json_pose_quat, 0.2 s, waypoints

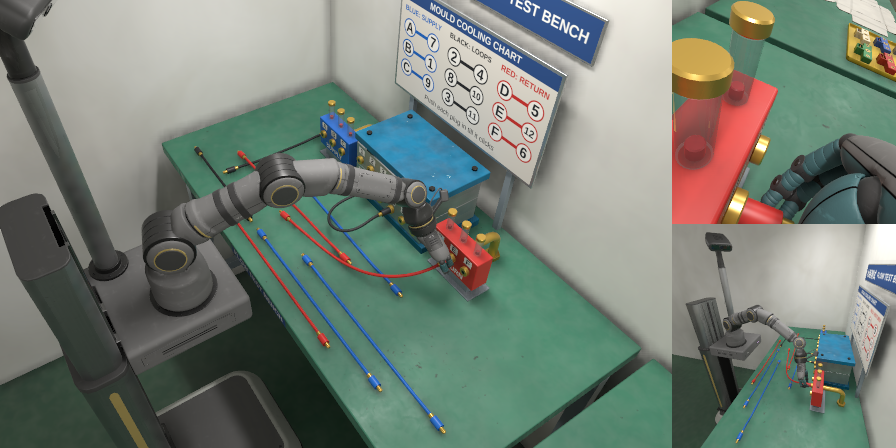R 624 -227 96, 37 12 -92, -20 -96 -20, 9, tips 9 30 104, 21 51 105, 6 52 105. Base. Camera -93 -871 1190, 37 59 -72, 84 -54 0
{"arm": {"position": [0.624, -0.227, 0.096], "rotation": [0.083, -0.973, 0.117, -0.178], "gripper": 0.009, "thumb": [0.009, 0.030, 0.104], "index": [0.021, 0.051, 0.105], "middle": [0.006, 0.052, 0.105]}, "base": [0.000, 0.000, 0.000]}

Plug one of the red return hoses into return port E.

{"arm": {"position": [0.621, -0.227, 0.096], "rotation": [0.087, -0.973, 0.113, -0.179], "gripper": 0.000, "thumb": [0.016, 0.053, 0.093], "index": [0.018, 0.037, 0.100], "middle": [0.005, 0.038, 0.099]}, "base": [0.000, 0.000, 0.001]}
